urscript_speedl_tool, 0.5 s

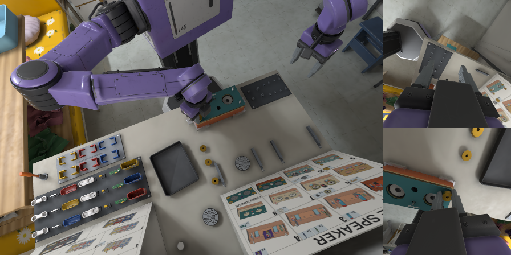R -41 603 276, 0 100 0, -68 0 -74, 23. L 313 543 415, 0 100 0, 58 0 -81, 63. Base. Camera 685, -10 93 36, 99 11 0

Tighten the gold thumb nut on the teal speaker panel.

speedl(in_tool([0.000, 0.000, 0.001, 0.00, 0.00, 2.25]), a=5) # right
rq_move(255) # right
speedl(in_tool([0.000, 0.000, 0.000, 0.00, 0.00, 0.00]), a=5) # left
rq_move(84) # left
set_base([0.000, 0.000, 0.000])
